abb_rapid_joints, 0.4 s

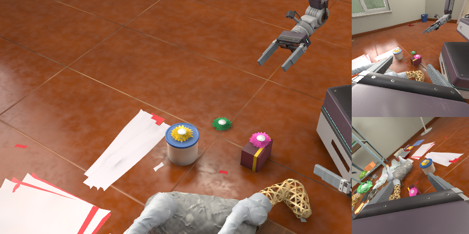R joints 63 58 128 86 69 15, 386 -287 306, 78 53 -35, 41 -84 -35, 110. L joints 48 53 91 52 89 10, 411 270 388, 26 -89 -38, -94 -14 -31, 110. Torso joints 61. Camera 905 930 1287, -10 -72 -69, -98 17 -4
T_ROB_R: MoveAbsJ [62.6,57.9,128.1,85.6,69.0,15.5], vmax, fine, tool0;
T_ROB_R: g_MoveTo 110.0;
T_ROB_L: MoveAbsJ [47.9,53.2,90.8,51.8,88.5,10.0], vmax, fine, tool0;
T_ROB_L: g_MoveTo 110.0;
Set_torso [60.8];

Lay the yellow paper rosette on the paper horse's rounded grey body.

T_ROB_R: MoveAbsJ [62.6,56.9,128.6,85.4,69.0,16.0], vmax, fine, tool0;
T_ROB_L: MoveAbsJ [47.8,52.5,90.9,51.8,88.8,10.4], vmax, fine, tool0;
Set_torso [17.7];
